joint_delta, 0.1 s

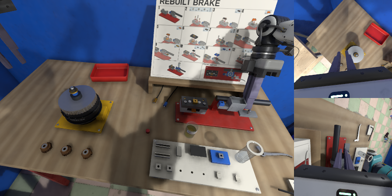R joints 98 40 -113 54 -65 106 -70, 472 -368 87, -47 6 -88, -87 13 47, 9. L joints 123 58 -95 103 -83 108 -92, 456 342 287, 19 18 -97, 71 -71 1, 20. Torso joints 335. Base. Head 0 48. Camera 149 0 482, 67 0 -74, 0 -100 0

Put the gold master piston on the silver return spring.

R500500500500500500500515 B500500500 E500500
